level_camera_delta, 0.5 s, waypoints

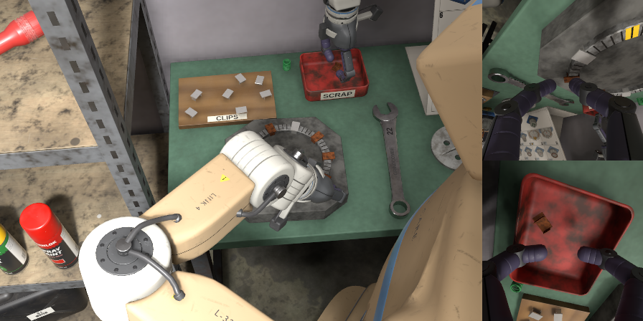R 144 862 791, 0 100 0, 33 0 -94, 31, tips 0 -24 130, 0 23 131. L 94 825 492, 33 83 45, -80 0 60, 14, tips 0 16 146, 0 -15 147. Base. Camera 896, -5 83 55, 100 6 0

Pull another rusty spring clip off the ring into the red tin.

R493462459500488500499t500500500i500500500 L500500500500500500499t500500500i500500500 B500500500
